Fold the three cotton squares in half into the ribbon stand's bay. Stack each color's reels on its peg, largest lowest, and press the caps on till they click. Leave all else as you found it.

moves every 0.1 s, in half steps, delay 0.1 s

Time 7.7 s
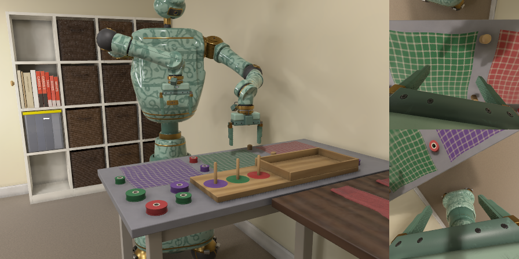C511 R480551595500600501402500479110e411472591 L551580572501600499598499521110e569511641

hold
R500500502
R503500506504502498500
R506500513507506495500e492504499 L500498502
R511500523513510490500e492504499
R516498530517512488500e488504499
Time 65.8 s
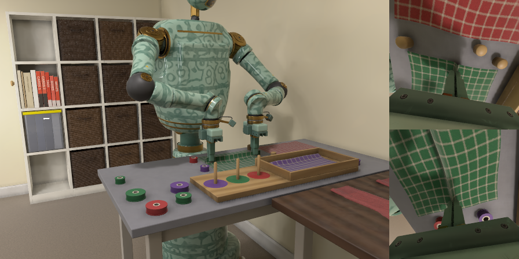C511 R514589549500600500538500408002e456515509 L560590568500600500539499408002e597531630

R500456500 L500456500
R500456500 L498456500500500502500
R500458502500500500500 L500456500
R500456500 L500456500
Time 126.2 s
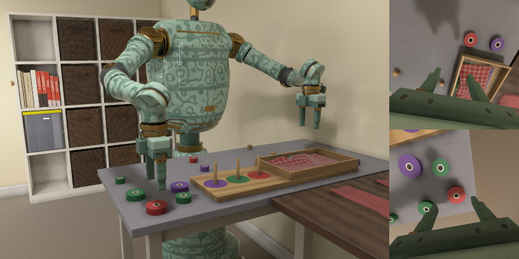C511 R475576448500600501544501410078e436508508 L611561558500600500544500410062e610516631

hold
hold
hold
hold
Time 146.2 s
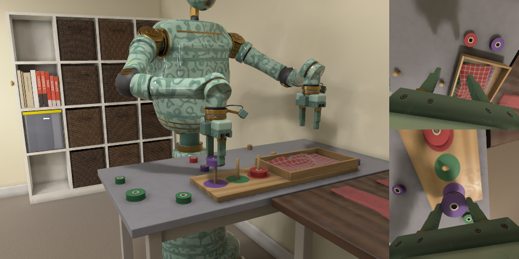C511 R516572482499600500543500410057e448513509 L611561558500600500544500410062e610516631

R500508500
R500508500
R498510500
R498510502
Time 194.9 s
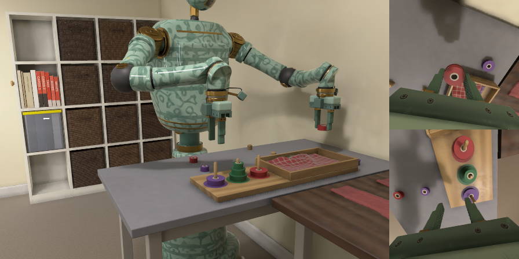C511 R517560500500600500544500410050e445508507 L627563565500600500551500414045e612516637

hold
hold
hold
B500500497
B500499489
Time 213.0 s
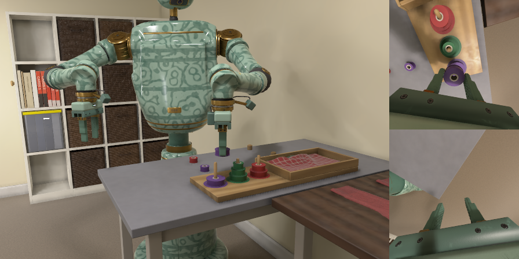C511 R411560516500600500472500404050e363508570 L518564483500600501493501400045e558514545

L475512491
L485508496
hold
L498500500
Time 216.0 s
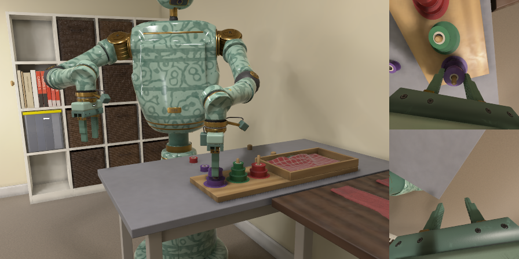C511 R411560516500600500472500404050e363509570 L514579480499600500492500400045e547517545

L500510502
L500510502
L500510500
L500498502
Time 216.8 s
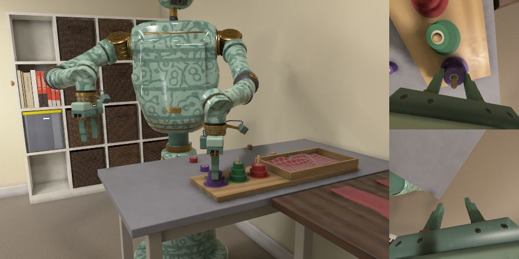C511 R411560516500600500472500404050e363509570 L514581480500600500492500400045e546518545

hold
L500498500500500500515
hold
hold
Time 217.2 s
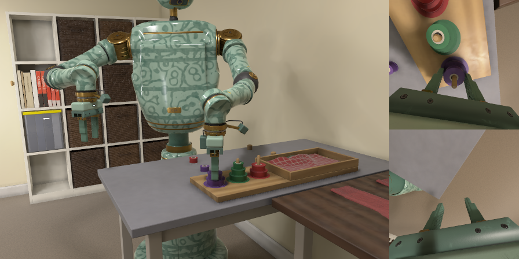C511 R411560516500600500472500404050e363509570 L514581480500600500492500400061e546518545

L500500500
hold
hold
L500490500
L500480500
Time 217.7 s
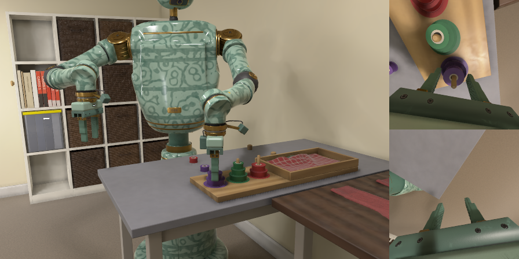C511 R411560516500600500472500404050e363509570 L514581480500600500492500400060e546517545

L502470502
L500460504
L499452510
L498452518500500500497
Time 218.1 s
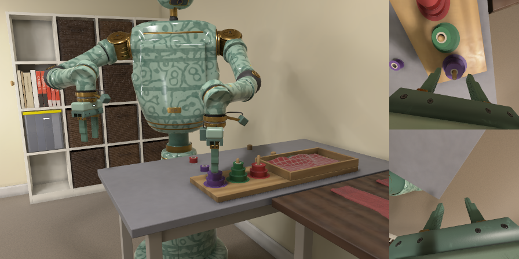C511 R411560516500600500472500404050e363509570 L514574481500600500492500400060e549516545

L496458533
L495468545
L491480559
L488492572502498500496
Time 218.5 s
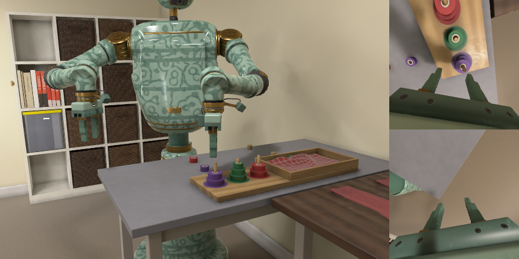C511 R411560516500600500472500404050e363509570 L512565491500600499492499400057e558518548

L487500578
L488504582500500500500
L488508582
L487510578
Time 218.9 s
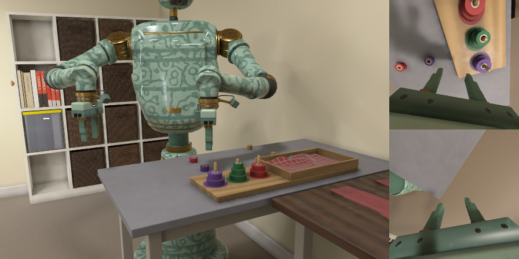C511 R411560516500600500472500404050e363509570 L510566509500600499493499400053e567521554

L488518570
L491528559
L493536547
L494538537
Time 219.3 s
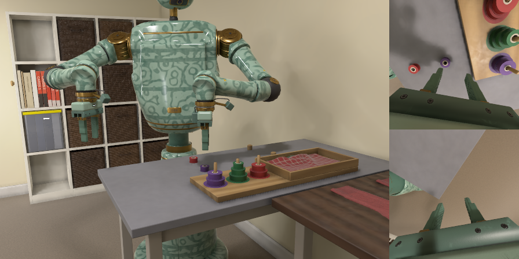C511 R411560516500600500472500404050e363509570 L508571521500600500493500400053e570524557

L495530527
L498520516
L501510508
hold
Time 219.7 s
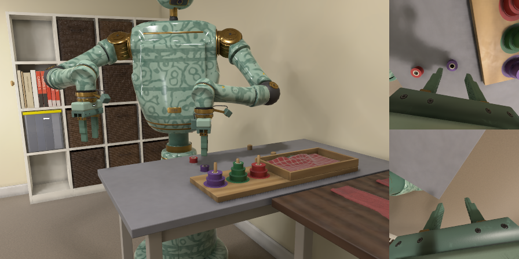C511 R411560516500600500472500404050e363509570 L507577526500600500492500400053e571528561

hold
hold
L498506502
L498518504
L498528504500500498500
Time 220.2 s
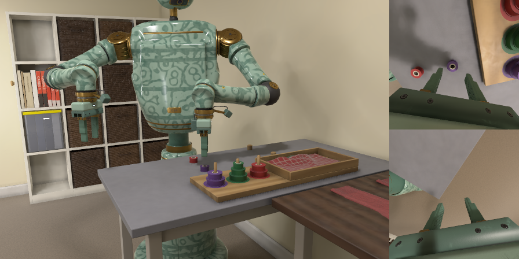C511 R411560516500600500472500404050e363508570 L507578526500600500492500400053e570528562

L501536506e490522517
L501536506
L500532504
L500528502
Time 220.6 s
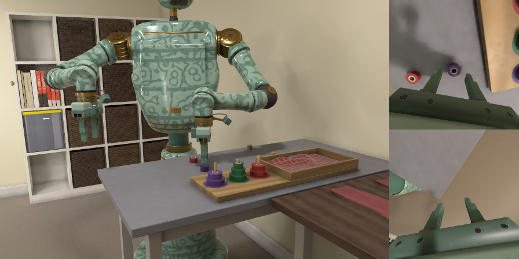C511 R411560516500600500472500404050e363509570 L507586527501600500492500400053e568533565

L500526502
L500520500
L500514500500498500500
hold
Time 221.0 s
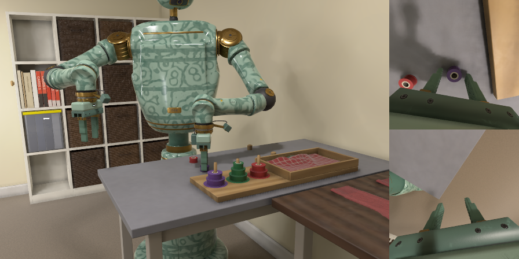C511 R411560516500600500472500404050e363509570 L507591527500600500492500400053e568534567

hold
L500500502
hold
L500500500500500500494
hold
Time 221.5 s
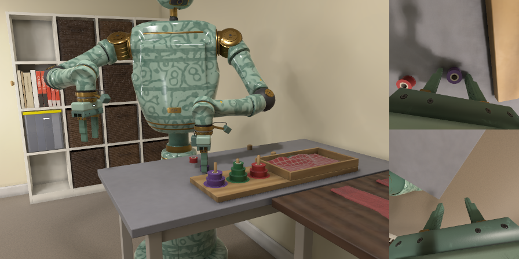C511 R411560516500600500472500404050e363509570 L507592527500600500493500400053e567534567

L500498500
L500498500500500500494
hold
L500500502500500500494
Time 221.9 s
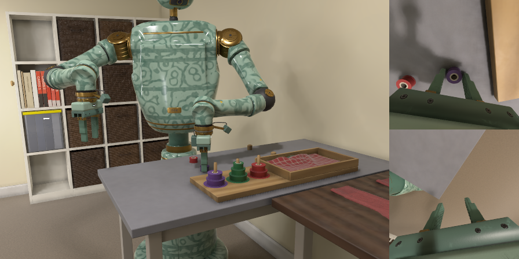C511 R411560516500600500472500404050e363509570 L507592527500600500493500400041e567534567

hold
L500498502500500500494
L500498500
hold
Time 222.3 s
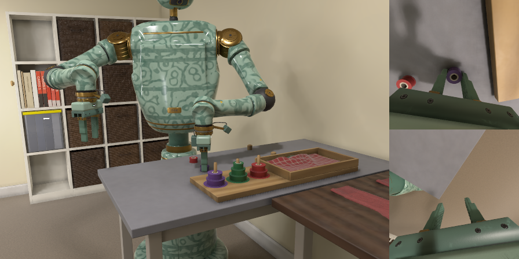C511 R411560516500600500472500404050e363509570 L507592527500600500493500400033e567534567

hold
L500500500500500500494
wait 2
L500492502
L500482502
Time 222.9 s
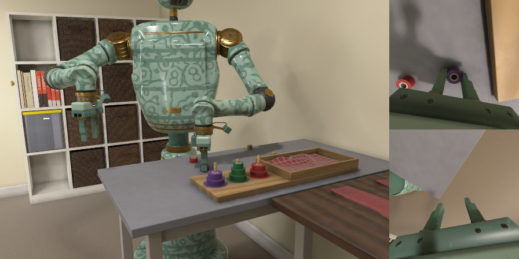C511 R411560516500600500472500404050e363509570 L507591527500600500493500400033e567534567

L500470500
L500462498
L501454494
L503450490
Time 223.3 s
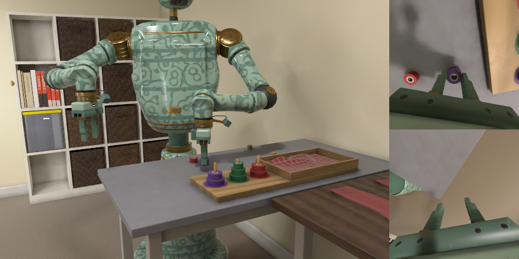C511 R411560516500600500472500404050e363509570 L507585527500600500493500400033e568532565

L502446484
L503444477
L505444471
L504448467500502500500
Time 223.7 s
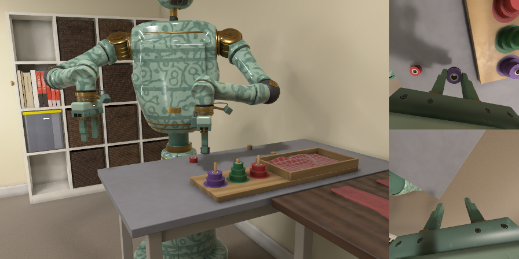C511 R411560516500600500472500404050e363509570 L508573522501600500493500400033e570526559

L505458457e491478477
L508470445e484484480
L510484430
L513494422
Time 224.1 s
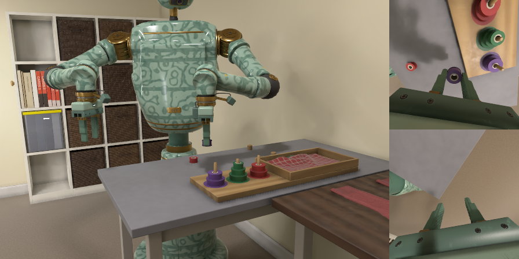C511 R411560516500600500472500404050e363508570 L509564511501600501493501400033e568521554

L512498418
L513500420
L511502424498500500500
L510504432
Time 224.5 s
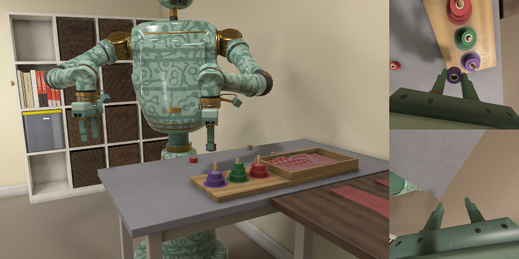C511 R411560516500600500472500404050e363508570 L512564493501600501493501400033e560517548

L510510446
L507514459498500500500
L503514473
L502508484
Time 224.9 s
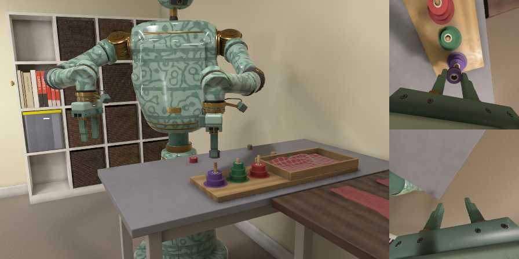C511 R411560516500600500472500404050e363508570 L514566481500600500493500400033e551514544

hold
hold
L500502502
hold
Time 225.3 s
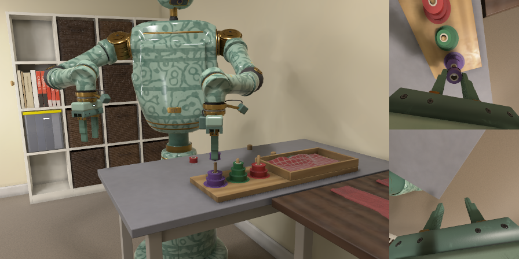C511 R411560516500600500472500404050e363508570 L514566480500600500493500400033e550513543

hold
L500502500
L500504500
L498508500
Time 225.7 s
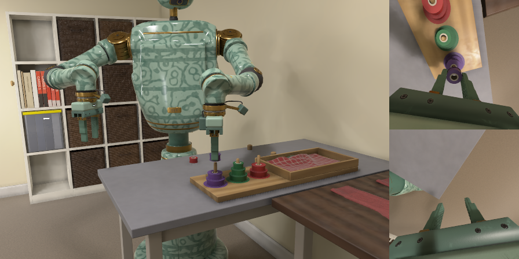C511 R411560516500600500472500404050e363508570 L514567480500600500493500400033e550514543

L498510502
L500510502
L500510500500502500500
L500510500
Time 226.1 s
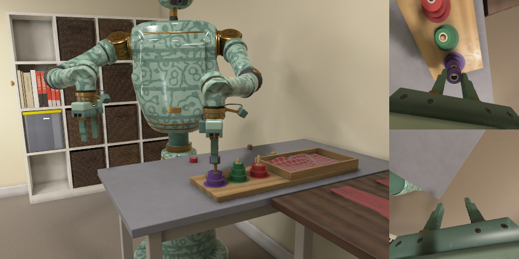C511 R411560516500600500472500404050e363508570 L514570480500600500492500400033e549514544

L500510502
L500510502
L500510500
L500510500
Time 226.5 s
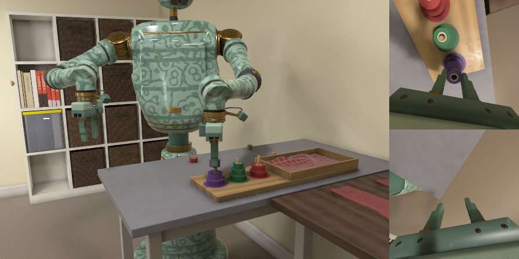C511 R411560516500600500472500404050e363508570 L514572480500600500492500400033e549515544

L500510502
L500510502
L500510500
L500510500
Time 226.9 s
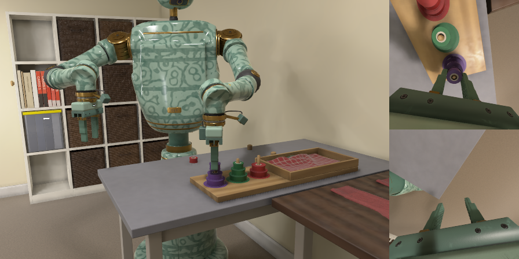C511 R411560516500600500472500404050e363508570 L514575480500600500492500400033e548516544

L500510502
L500510502
L500510502
L498510502
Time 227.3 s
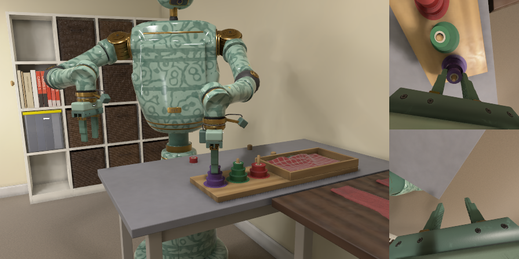C511 R411560516500600500472500404050e363508570 L514577480500600500492500400033e547516545

L500498502
hold
hold
hold
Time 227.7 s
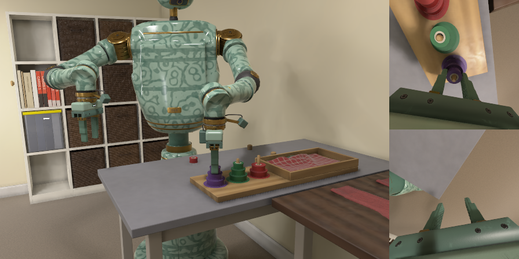C511 R411560516500600500472500404050e363509570 L514577480500600500492500400033e548517545

hold
hold
L498500500500500500517
hold
hold
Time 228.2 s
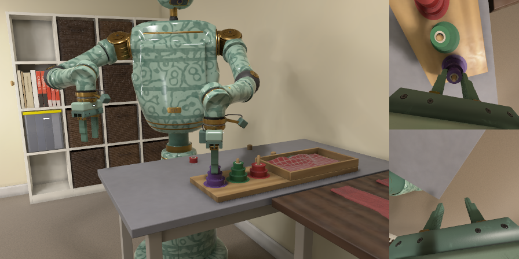C511 R411560516500600500472500404050e363508570 L514577480500600500492500400034e547516545

hold
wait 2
L500490500
L500480500
L501468506
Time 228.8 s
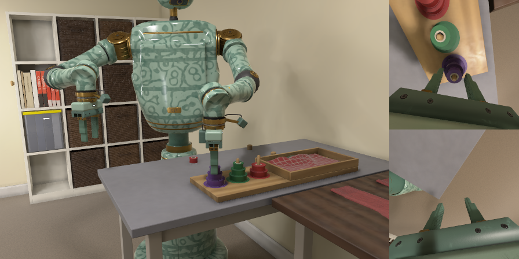C511 R411560516500600500472500404050e363508570 L514576480500600500492500400050e547516544

L500460514
L495458527
L491462539
L488474556500498500500
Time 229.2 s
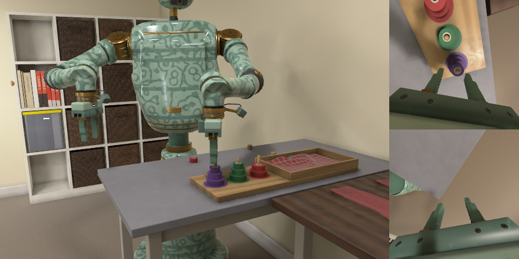C511 R411560516500600500472500404050e363508570 L513567485500600500492500400050e554516546

L486486568
L483496579
L482500583
L480502585
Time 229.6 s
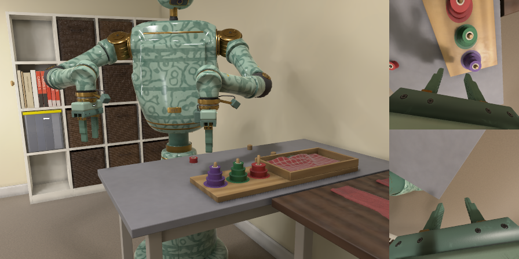C511 R411560516500600500472500404050e363508570 L509565500500600499492499400050e562520551

L480502585
L480502585500500502500
L480504585
L480504587
